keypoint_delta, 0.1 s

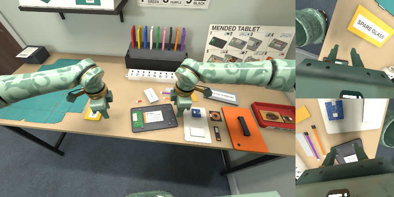R 134 477 320, 0 100 1, 1 1 -100, 56. L -177 464 299, 1 100 1, -14 -1 99, 40. Base. Head -4 52. Camera 535, 0 78 62, 100 0 0

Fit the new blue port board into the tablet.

R551499507505500497495498497 L500500500 E500500
